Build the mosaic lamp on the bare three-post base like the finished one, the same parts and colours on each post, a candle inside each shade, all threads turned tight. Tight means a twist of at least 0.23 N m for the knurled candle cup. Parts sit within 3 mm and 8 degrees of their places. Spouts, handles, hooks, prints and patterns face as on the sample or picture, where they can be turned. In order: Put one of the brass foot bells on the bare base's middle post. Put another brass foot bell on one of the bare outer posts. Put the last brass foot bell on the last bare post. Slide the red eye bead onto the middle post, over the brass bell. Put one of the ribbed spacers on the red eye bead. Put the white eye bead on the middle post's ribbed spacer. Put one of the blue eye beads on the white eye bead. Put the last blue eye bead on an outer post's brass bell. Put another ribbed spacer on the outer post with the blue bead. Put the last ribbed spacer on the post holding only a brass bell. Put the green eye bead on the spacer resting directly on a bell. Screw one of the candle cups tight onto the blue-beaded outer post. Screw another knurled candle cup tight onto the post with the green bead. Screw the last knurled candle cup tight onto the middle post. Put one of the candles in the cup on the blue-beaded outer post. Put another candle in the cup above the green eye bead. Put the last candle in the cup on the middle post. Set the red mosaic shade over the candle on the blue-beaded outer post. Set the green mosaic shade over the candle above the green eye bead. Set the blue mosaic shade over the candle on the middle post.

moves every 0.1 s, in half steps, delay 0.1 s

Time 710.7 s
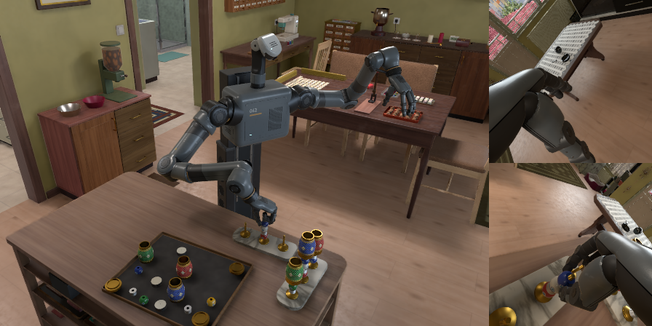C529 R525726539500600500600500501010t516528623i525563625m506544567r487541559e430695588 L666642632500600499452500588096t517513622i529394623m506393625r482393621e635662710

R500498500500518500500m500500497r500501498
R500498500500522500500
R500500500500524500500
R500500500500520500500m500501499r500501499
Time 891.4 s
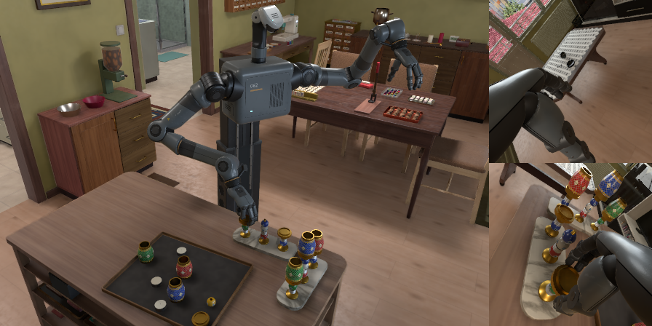C529 R506729550499600499560500420051t517513624i527580625m506580625r487540566e417669618 L666615632500600499452500588096t517513622i529394623m506393625r482393621e635634710

Rt500499500i500495500m500499500
R500508500t500506499i500497499m500496499
R499514502t502522497i499490499m500489497r500500498
R499514502t503536491i499484497m500483495r500500497
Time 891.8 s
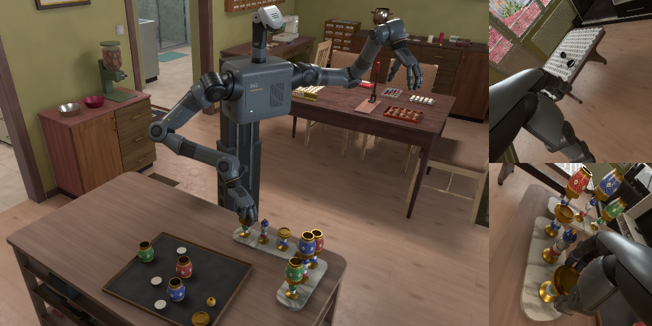C529 R507730550499600499560500420049t517513623i526578625m506579625r487540566e417669618 L666615632500600499452500588096t517513622i529394623m506393625r482393621e635634710

R499512502502502501500t504539489i499482497m500482495
R499512502t504539488i498480496m500480494r500500497
R497514500502506501500r500500497
R497514500500516500500
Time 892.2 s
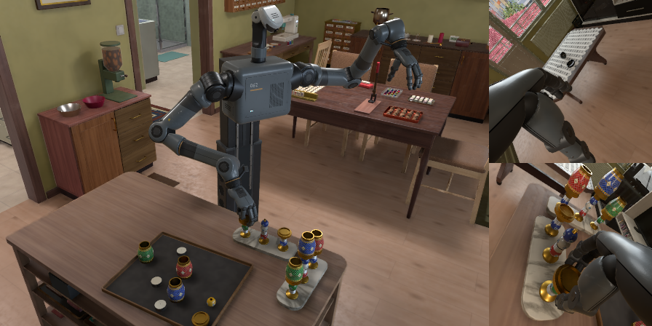C529 R507730550499600499559500419046t516516623i526578625m506578624r487540563e418670619 L665615632500600499452500588096t517513622i529394623m506393625r482393621e635634710

R498514499502528501500r500500497
R498514499502538501500
R498514499502538501500
R498514499502530501500t506539488r500501498
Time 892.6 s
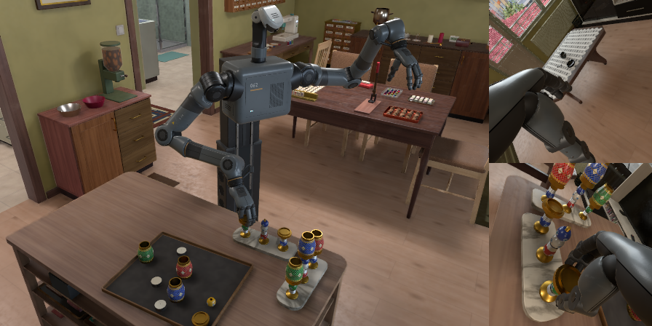C529 R507730550500600499540499408046t515516623i526577625m506578624r487540559e423676625 L666615633500600499452500588096t517513622i529394623m506393625r482393621e635634710

R498514499502522501500
R498514499502520501500
R498514499502520501500t507539488r500501499
R498514499502520501500
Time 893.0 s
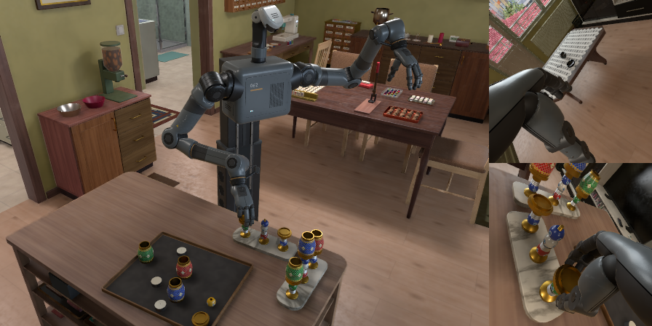C529 R507730550499600499522499403046t515516623i526577625m506578624r487542558e430682630 L665615632500600499452500588096t517513622i529394623m506393625r482393621e635634710

R498514499503528500500
R498514499501544498500
R498514499500556500500
R498514499502558501500
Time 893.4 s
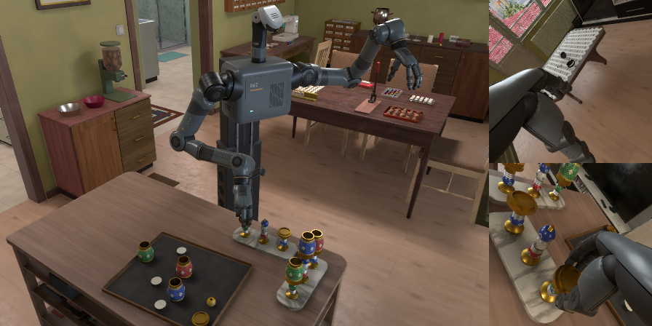C529 R507730550500600499498499400046t516516623i526577625m506578624r487542557e436686633 L665615632500600499452500588096t517513622i529394623m506393625r482393621e635634710

R498514499502550501500
R498516499502534501500
R498516499502524501500
R498514499502522501500
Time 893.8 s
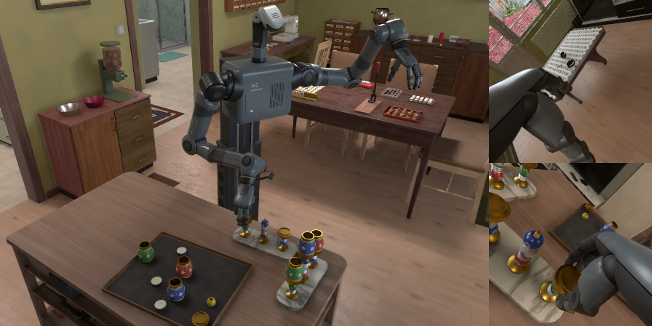C529 R507730550500600499465499406046t514516623i526577625m506578624r487542557e450691636 L666615633500600499452500588096t517513622i529394623m506393625r482393621e635634710

R497514500502522501500t509539488r500501499
R500502497500498500500
hold
hold
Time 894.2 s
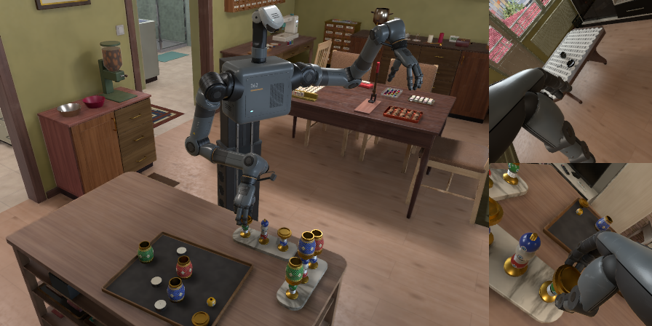C529 R506730550499600499463499407046t516515623i526577625m506578624r486543556e452692636 L666615632499600499452500588096t517513622i529394623m506393625r482393621e635634710

hold
hold
hold
R501508498500508500500
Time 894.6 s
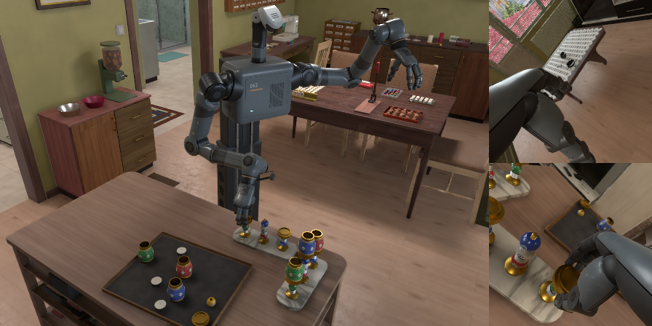C529 R506730550500600499463499407046t517515623i526577625m506578624r486543556e452692636 L665615632500600499452500588096t517513622i529394623m506393625r482393621e635634710

R501512498502518501500
R501514498502524501500
R501514498502524501500
R501516498503518500500
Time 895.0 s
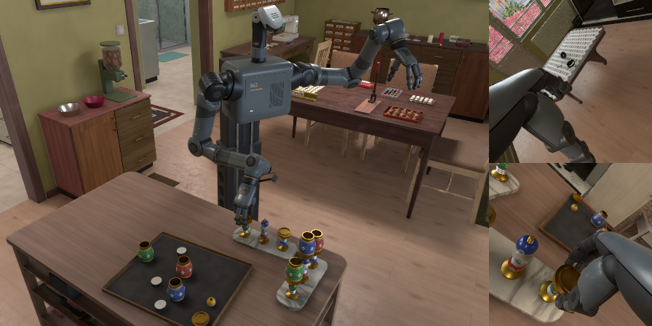C529 R507730550499600499450499413046t515516623i526577625m506578624r486543556e457693636 L666615633500600499452501588096t517513622i529394623m506393625r482393621e635634710

R501516498503512500500
R500516500500510500500
R500502497500500500500
hold
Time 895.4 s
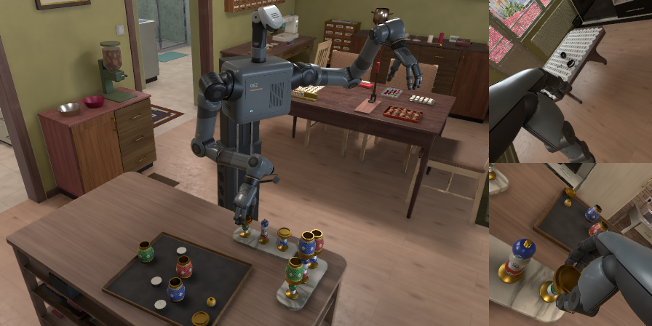C529 R507730550499600499446499416046t515516623i526577625m506578624r486543556e459694636 L665615632500600499452501588096t517513622i529394623m506393625r482393621e635634710

hold
hold
hold
R501500496500498500500t508534491i498483497m500483496e491498492
R500498497500494500500t503515498i499493499m500493499e482496488
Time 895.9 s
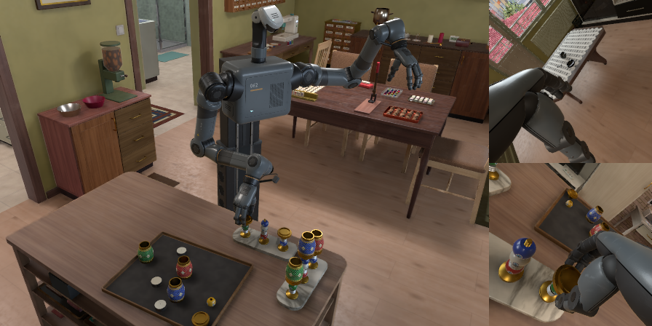C529 R506730550499600500447499415046t516516623i526577625m506578624r486543556e458693636 L666615632500600499452500588096t517513622i529394623m506393625r482393621e635634710

R501498498500492500500t499500500i500501500m500501500e482498490
R503496497500492500500t499499500i500501500
R501482498t500499500i500502500m500502500
R499466494500498500500t500499500i500502500m500502500
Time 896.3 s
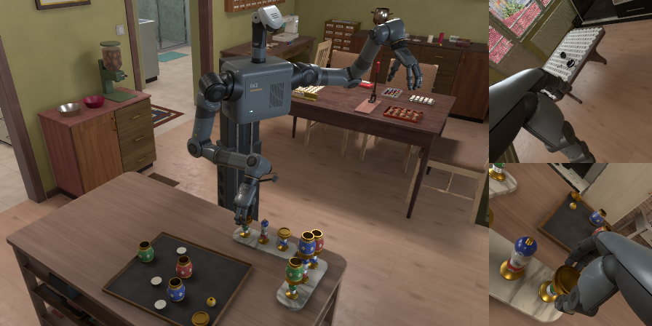C529 R507730550499600500452500412050t515513624i526579625m506580625r486543556e455693635 L665615632500600499452500588096t517513622i529394623m506393625r482393621e635634710

R497456472500498500500t500496500i500504500m500504500r500500501
R493456445500496500500t501492500i501508500m500508500r500499505
R487464420500492500500t501494500i501505500m500506500
R484472405500488500500t501497500m500502500r500499505
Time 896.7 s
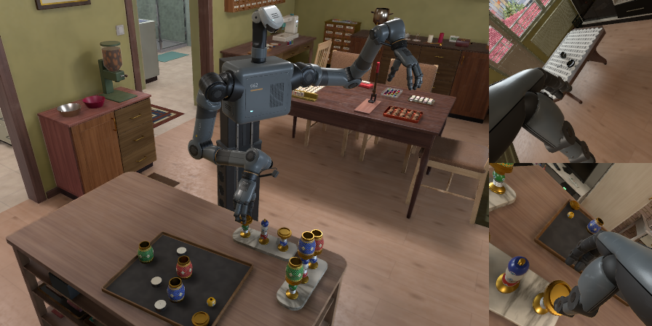C529 R506720542499600500455500411061t516508624i527585625m506586625r487542559e458694626 L666615632500600499452500588096t517513622i529394623m506393625r482393621e635634710

R482476398500488500500t501500500r500499505e501494423
R480480398500488500500
R475482400498486499500t500501500r500499504
R473482400498486499500
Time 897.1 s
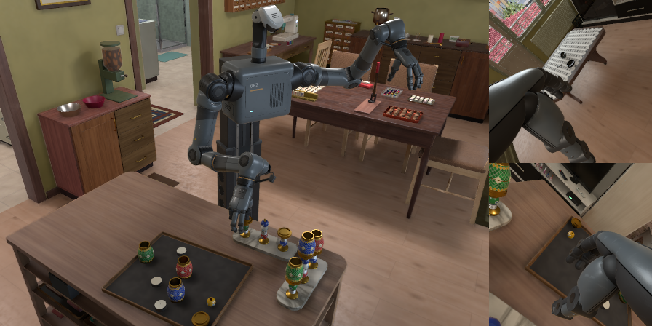C529 R502715520499600501463500407063t517507624i527586625m506586625r487541565e458692610 L666615632500600499452500588096t517513622i529394623m506393625r482393621e635634710

R470484401498488499500
R468486399499488502500
R467488401499488502500
R465488404498488499500
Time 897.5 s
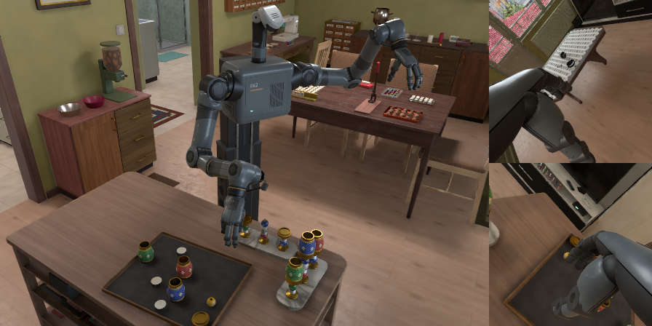C529 R495711498499600501473500404063t517507624i527586625m506586625r487541567e458687594 L666615632500600499452500588096t517513622i529394623m506393625r482393621e635634710

R460490403498488499500
R459492405497486500500e492460437
R456492405497486500500
R453492405500488500500
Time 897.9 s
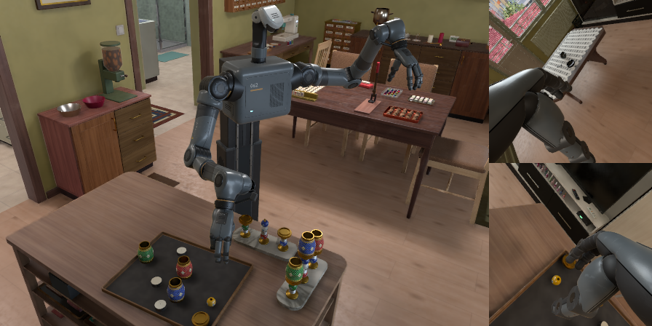C529 R488709479500600501481501402062t517507624i527586625m506586625r487541567e458681584 L666615632500600499452500588096t517513622i529394623m506393625r482393621e635634710

R452494407500488500500
R452498410497488500500
R453500418497488500500
R457502429497490500500
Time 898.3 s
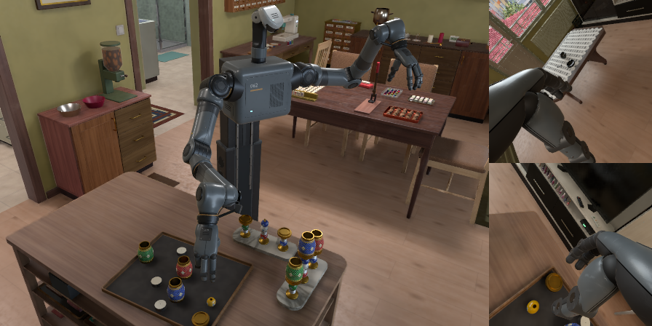C529 R477708456500600501492501400062t517507624i527586625m506586625r487541567e462665566 L666615632500600499452500588096t517513622i529394623m506393625r482393621e635634710

R466506449
R478510470
R490508487
R495502496499500502500
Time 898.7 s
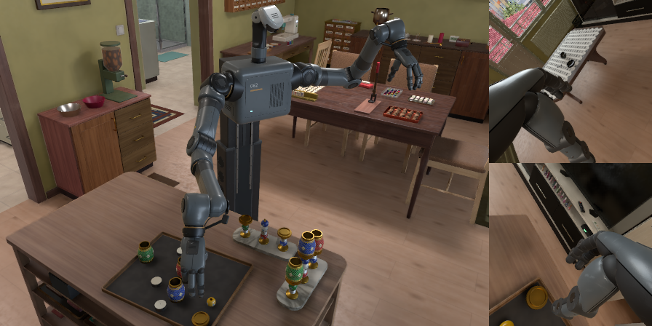C529 R471709447501600500496501400062t517507624i527586625m506586625r487541567e466657560 L665615632500600499452500588096t517513622i529394623m506393625r482393621e635634710

hold
hold
R500502500
R502510501e500508500 L500508500e500508500
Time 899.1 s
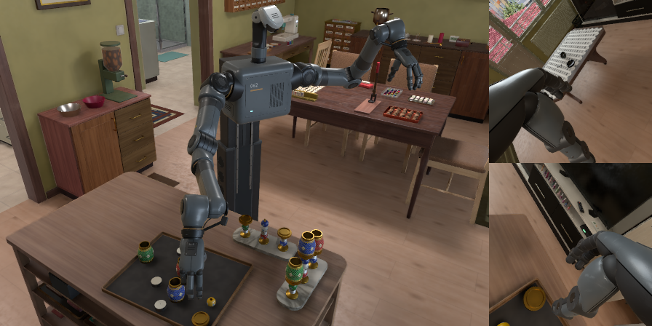C529 R470709446500600500496500400062t517507624i527586625m506586625r487541567e466656560 L666615632500600499452500588096t517513622i529394623m506393625r482393621e635634710

R502522501e500522500 L500522500e500522500
R500536500e500534500 L500538500e500536500
R500548500e501538498 L500550500e499548502
R500546500e501538498 L500546500e499544502
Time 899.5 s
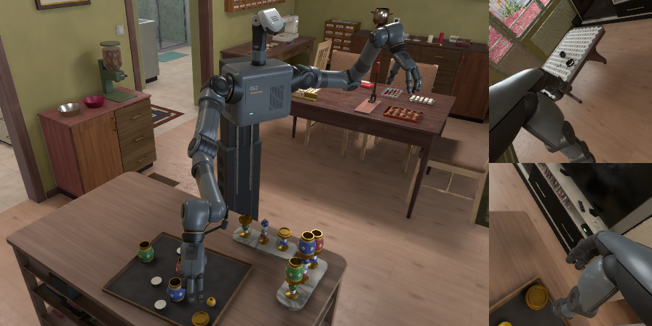C529 R470715446500600500496500400062t517507624i527586625m506586625r487541567e467663560 L666621632500600499452500588096t517513622i529394623m506393625r482393621e635642710

R500538500e501536498 L500538500e500538500
R500536500e501536498 L500534500e500536500
R500536500e501536498 L499536502e500536500
R500536500e500538500 L500536500e500536500
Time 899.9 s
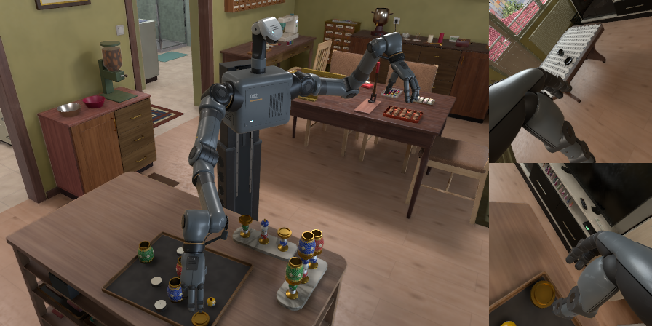C529 R471723446500600500496500400062t517507624i527586625m506586625r487541567e467669560 L666629632500600499452500588096t517513622i529394623m506393625r482393621e635648710

R500536500e498538499 L500536500e500536500
R500538500e500538500 L500538500e500538500
R500536500e500538500 L500538500e500538500
R500528500e497538500 L500530500e501532498
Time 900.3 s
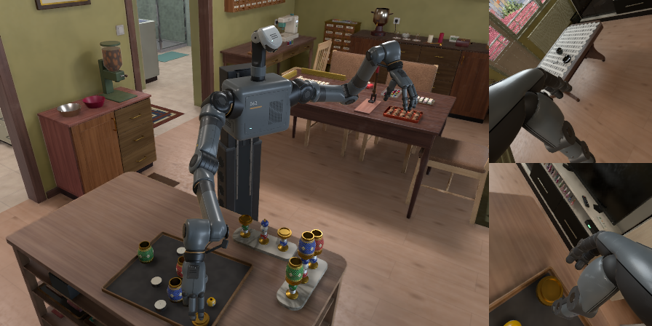C529 R471733446500600500496500400062t517507624i527586625m506586625r487541567e467679560 L666639632500600499452500588096t517513622i529394623m506393625r482393621e635659711

R499516502e494530501 L500514500e504518498
Re497516500
hold
R500500500 L499500502
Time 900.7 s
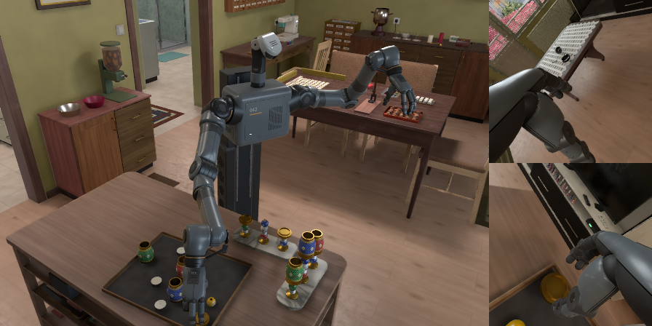C529 R471735446500600500495500400062t517507624i527586625m506586625r487541567e466683560 L666641632500600499452500588096t517513622i529394623m506393625r482393621e636661710

hold
hold
R502506501
R502516501
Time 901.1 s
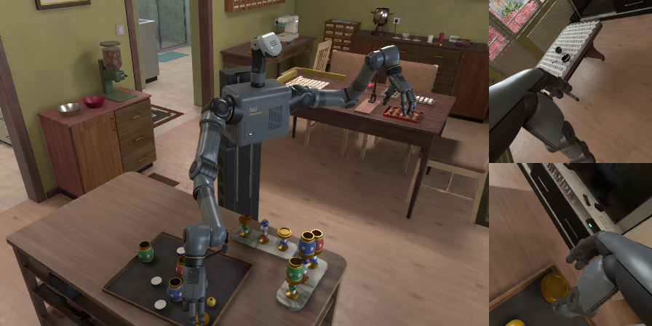C529 R471736446500600500496500400062t517507624i527586625m506586625r487541567e467683560 L666641632500600499452500588096t517513622i529394623m506393625r482393621e635661710

R502530501
R502540501
R500540500
R500528500
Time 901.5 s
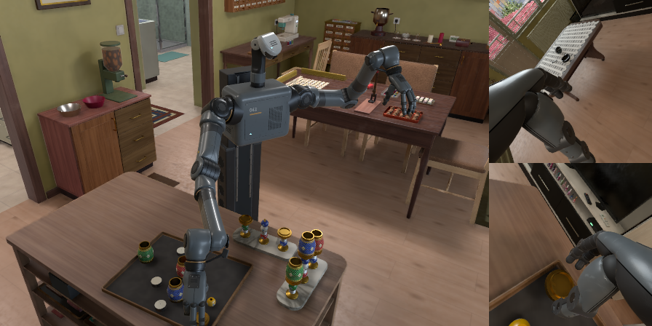C529 R471743446500600500496500400062t517507624i527586625m506586625r487541567e470682559 L666641632500600499452500588096t517513622i529394623m506393625r482393621e635661710

R500514500
hold
hold
R500502503t500501500i500499500m500499500
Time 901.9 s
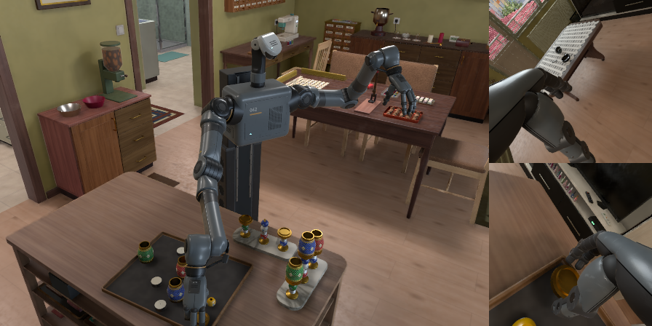C529 R471745446500600500496500400062t517507624i527586625m506586625r487541567e471682559 L666641632500600499452500588096t517513622i529394623m506393625r482393621e635661710

R500504503500498503500t500505500i500495500m500495500
hold
R501498498500500500500t500505500i500495500m500495500
Rt500504500i500495500m500495500
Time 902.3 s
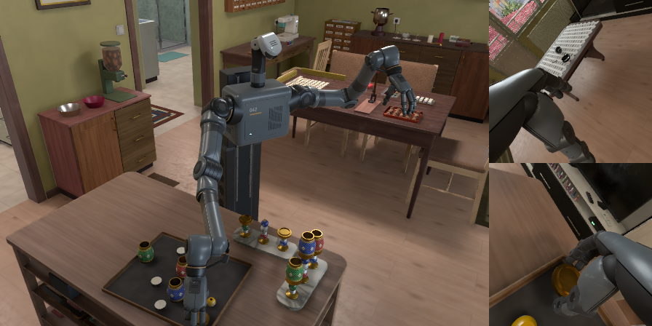C529 R471746447499600500496500400054t517511624i527581625m506582625r487541567e471682559 L666641632500600499452500588096t517513622i529394623m506393625r482393621e635661710

R500500500t500504500i500495500m500495500
Rt500499500i500499500m500495500
Rt500504500i500499500m500499500
Rt501513499i500495500m500496499r500500498
Rt501521497i499491499m500493498r500500497
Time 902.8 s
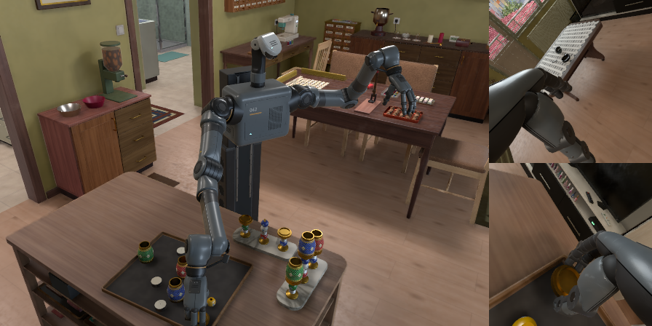C529 R471746447499600500496500400050t517512624i526579625m506578625r487541567e471682559 L666641632500600499452500588096t517513622i529394623m506393625r482393621e635661710

R500496500t501521497m500492498
R500492500t502521496i499488498m500489497r500500497
R500486500r500500497
R499482502
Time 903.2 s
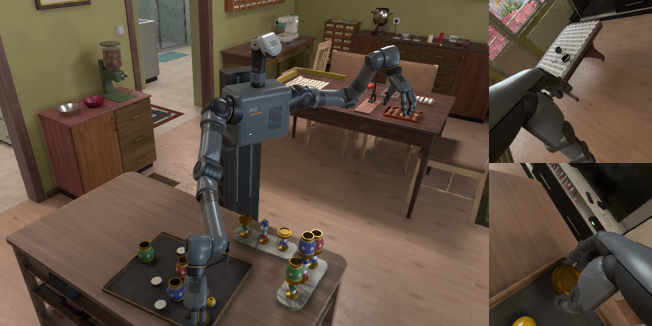C529 R471744447499600500496500400047t516514623i526578625m506578625r487541562e470683559 L666641632500600499452500588096t517513622i529394623m506393625r482393621e635661710

R500480500r500500497
R500480500
hold
R499496502t502521497r500501497
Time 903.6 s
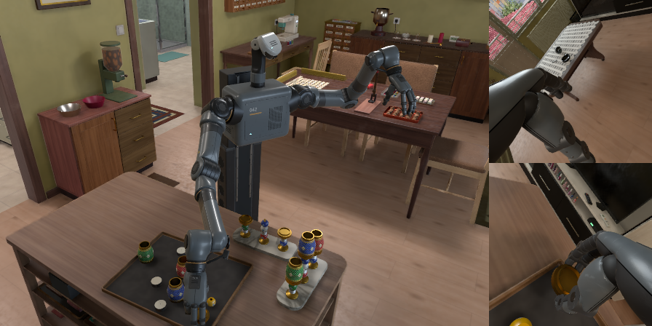C529 R471741447499600500496500400047t516514623i526578625m506578624r487541560e468683560 L666641632500600499452500588096t517513622i529394623m506393625r482393621e635661710

hold
hold
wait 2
R503498500r500501499
hold
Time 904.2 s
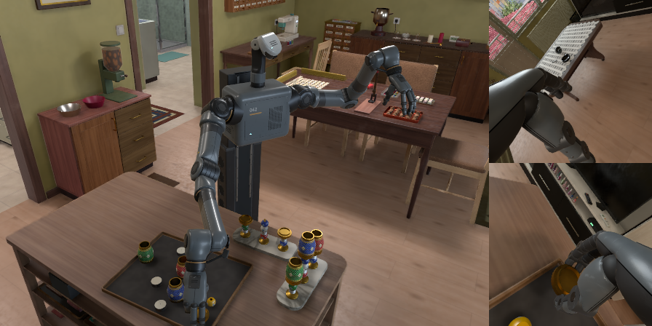C529 R471741447499600500496500400047t516514623i526578625m506577624r487542557e468684560 L666641632500600499452500588096t517513622i529394623m506393625r482393621e635661710

hold
hold
R508490509
R518482520500498500500
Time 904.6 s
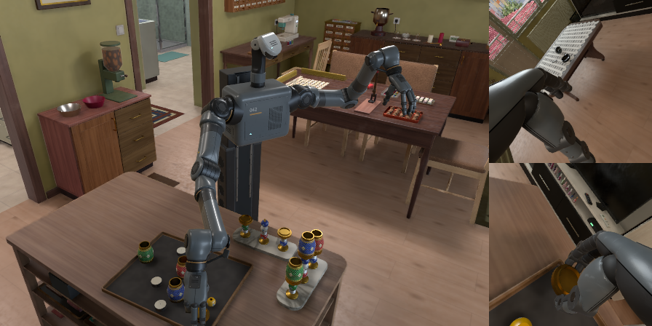C529 R472740447499600500496500400047t516514623i526578625m506577624r486543556e467685561 L666641632500600499452500588096t517513622i529394623m506393625r482393621e635661710

R524480527500488500500
R528480533500476500500
R531480535500468500500
R531480535501464498500
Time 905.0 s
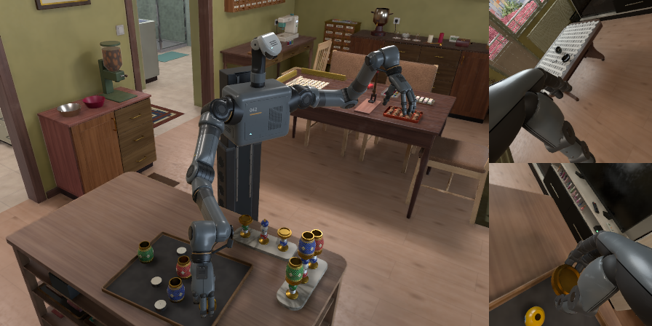C529 R477736453499600500508500400047t516514623i526578625m506577624r486543556e463690565 L666641632500600499452500588096t517513622i529394623m506393625r482393621e635661710

R531480538501462498500
R531482538501462498500
R531484538500464500500
R531482538500464500500
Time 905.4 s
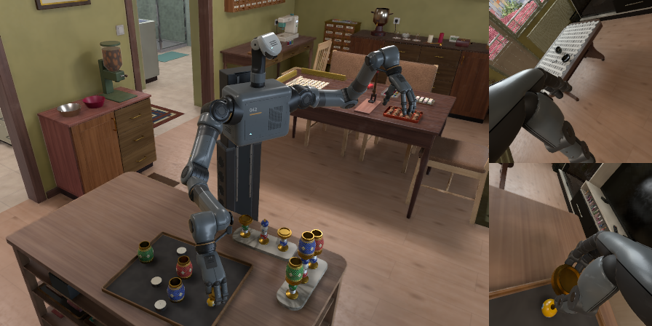C529 R484732461499600499536500407047t516514623i526578625m506577624r486543556e457694570 L665641632500600499452500588096t517513622i529394623m506393625r482393621e635661710

R530482540501464498500
R530482540501462498500
R530484540503462500500
R530484540503464500500e482494503
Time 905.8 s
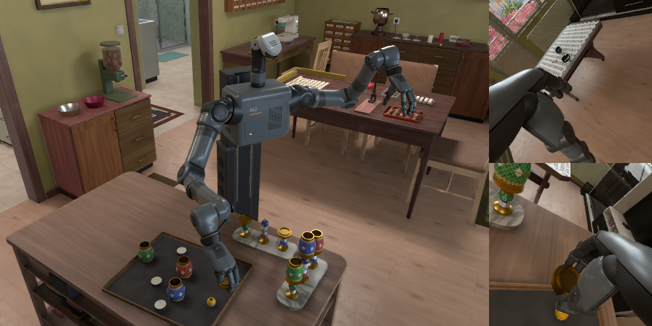C529 R491729470499600499560500420047t516514623i526578625m506577624r486543556e452695573 L666641632500600499452500588096t517513622i529394623m506393625r482393621e635661710

R527484540500464500500
R526484541500462500500
R526484541501462498500
R527482540501464498500
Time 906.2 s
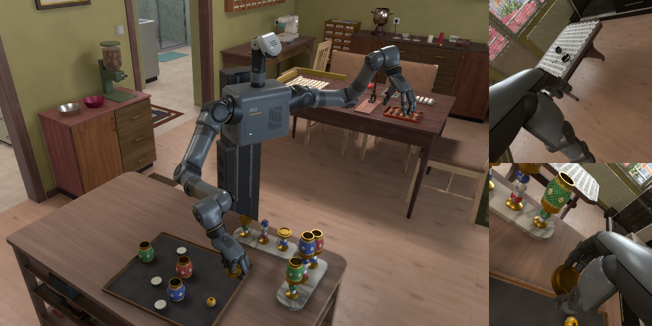C529 R497725480499600499582500443047t516514623i526578625m506577624r486543556e448695574 L665641632500600499452500588096t517513622i529394623m506393625r482393621e635661710

R527484543501464498500
R527484543503464500500
R524484543502464501500
R524484543500464500500
